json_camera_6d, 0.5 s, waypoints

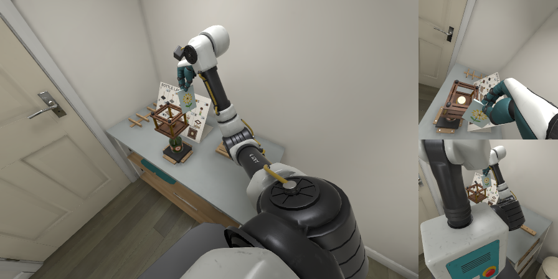R -97 -208 600, -17 65 74, -62 -66 43, 0, tips 16 42 123, 24 54 126, 7 53 125, -10 43 56, -22 42 51. Base. Head -41 46. Camera 1476, 1 -68 -73
{"arm": {"position": [-0.097, -0.208, 0.600], "rotation": [-0.764, 0.385, -0.518, -0.621, -0.656, 0.429], "gripper": 0.000, "thumb": [0.016, 0.042, 0.123], "index": [0.024, 0.054, 0.126], "middle": [0.007, 0.053, 0.125], "ring": [-0.010, 0.043, 0.056], "little": [-0.022, 0.042, 0.051]}, "base": [0.000, 0.000, 0.000], "head": [-0.718, 0.802]}

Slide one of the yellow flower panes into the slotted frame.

{"arm": {"position": [-0.154, -0.197, 0.601], "rotation": [-0.516, 0.559, -0.649, -0.843, -0.467, 0.268], "gripper": 0.000, "thumb": [0.023, 0.085, 0.092], "index": [0.017, 0.026, 0.110], "middle": [0.004, 0.029, 0.108], "ring": [-0.010, 0.043, 0.056], "little": [-0.021, 0.041, 0.051]}, "base": [0.000, 0.000, 0.000], "head": [-0.718, 0.802]}
